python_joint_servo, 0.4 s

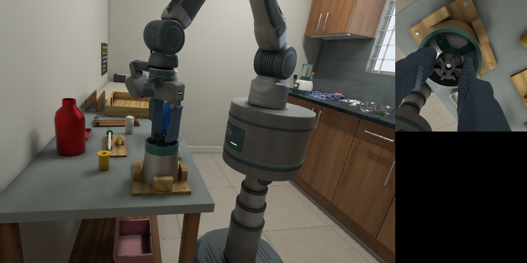R joints -23 36 108 0 36 163, 513 209 954, -1 0 -100, 65 -76 0, 34. Torso joints 254. Base. Camera 633 806 1171, -35 -89 -31, -94 33 12
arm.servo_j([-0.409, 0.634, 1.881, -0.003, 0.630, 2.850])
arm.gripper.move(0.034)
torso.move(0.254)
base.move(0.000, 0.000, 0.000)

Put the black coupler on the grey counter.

arm.servo_j([-0.418, 0.647, 1.852, -0.001, 0.651, 2.345])
arm.gripper.move(0.028)
